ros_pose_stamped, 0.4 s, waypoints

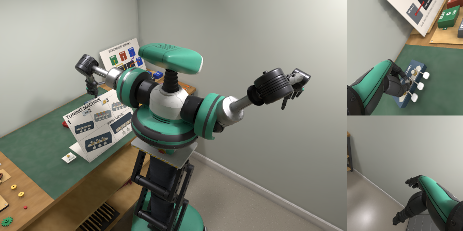R 391 -450 418, 0 0 -100, 100 0 0, 96, tips 15 -12 123, 21 106 124, 4 106 125, -13 107 122, -28 104 102. L 243 761 58, -1 0 -100, -62 -79 1, 0, tips 15 -37 123, 16 -59 126, 6 -44 68, -10 -41 60, -21 -40 54. Base. Camera -763 -430 1092, 69 37 -62, 50 -86 5
right_pose: {position: {x: 0.3909, y: -0.4497, z: 0.4182}, orientation: {x: -0.707, y: -0.707, z: 0.001, w: 0.001}}
right_gripper: {position: 0.0960}
right_thumb: {thumb_x: 0.0149, thumb_y: -0.0120, thumb_z: 0.1231}
right_index: {index_x: 0.0211, index_y: 0.1056, index_z: 0.1242}
right_middle: {middle_x: 0.0039, middle_y: 0.1063, middle_z: 0.1253}
right_ring: {ring_x: -0.0125, ring_y: 0.1067, ring_z: 0.1216}
right_little: {little_x: -0.0282, little_y: 0.1044, little_z: 0.1022}
left_pose: {position: {x: 0.2430, y: 0.7613, z: 0.0584}, orientation: {x: 0.945, y: -0.326, z: -0.005, w: 0.001}}
left_gripper: {position: 0.0000}
left_thumb: {thumb_x: 0.0148, thumb_y: -0.0367, thumb_z: 0.1234}
left_index: {index_x: 0.0159, index_y: -0.0588, index_z: 0.1256}
left_middle: {middle_x: 0.0062, middle_y: -0.0441, middle_z: 0.0680}
left_ring: {ring_x: -0.0100, ring_y: -0.0405, ring_z: 0.0599}
left_little: {little_x: -0.0211, little_y: -0.0399, little_z: 0.0542}
base: {forward: 0.0000, left: 0.0000, turn_left: 0.000}

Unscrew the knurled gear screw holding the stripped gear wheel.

right_pose: {position: {x: 0.3908, y: -0.4502, z: 0.4179}, orientation: {x: -0.707, y: -0.707, z: 0.001, w: 0.001}}
left_pose: {position: {x: 0.2430, y: 0.7602, z: 0.0578}, orientation: {x: 0.988, y: -0.152, z: -0.005, w: 0.001}}
left_thumb: {thumb_x: 0.0167, thumb_y: -0.0509, thumb_z: 0.1182}
left_index: {index_x: 0.0186, index_y: -0.0417, index_z: 0.1183}
left_middle: {middle_x: 0.0062, middle_y: -0.0441, middle_z: 0.0635}
left_ring: {ring_x: -0.0099, ring_y: -0.0417, ring_z: 0.0571}
left_little: {little_x: -0.0213, little_y: -0.0410, little_z: 0.0512}
base: {forward: 0.0000, left: -0.0001, turn_left: 0.000}
